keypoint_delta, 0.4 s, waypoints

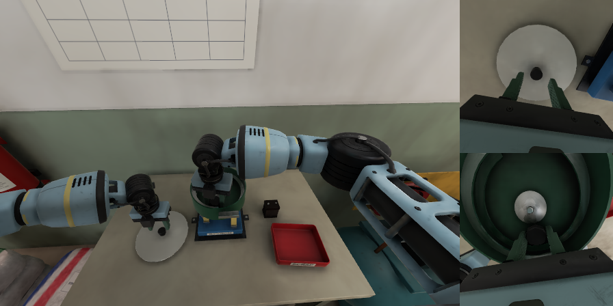R -49 435 308, 1 100 1, 98 -1 -19, 38. L -263 560 291, -1 100 0, 100 1 5, 51. Base. Camera 624, 0 60 80, 100 0 0

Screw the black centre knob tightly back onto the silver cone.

R500475500538499493463500508 L500500500 B500500500
